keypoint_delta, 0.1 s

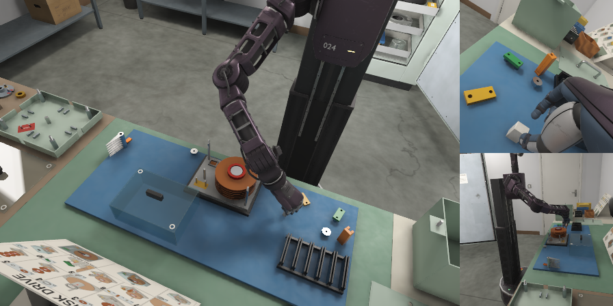R 208 729 459, 8 99 12, 82 0 -57, 13, tips 13 22 104, 13 57 105, 5 36 62, -8 34 55, -18 33 50. Base. Camera 799, 4 74 67, 100 -5 0

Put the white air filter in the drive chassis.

R501516500496501503503501498t500500500i500500500r500500500l500500500 B500500500
